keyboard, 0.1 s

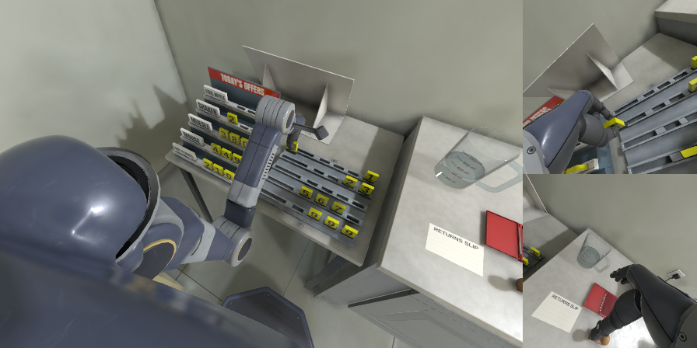R 543 352 158, 0 100 0, 53 0 85, 96, tips 15 -12 123, 21 106 124, 4 106 125, -13 107 122, -28 104 102. L 96 519 470, 2 100 3, -45 3 -89, 0, tips 15 -35 124, 17 -55 125, 7 -45 63, -10 -42 56, -22 -42 51. Base. Head 32 56. Camera 1471, 0 83 56, 100 0 0

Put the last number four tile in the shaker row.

L> a20 r5 w14 x1
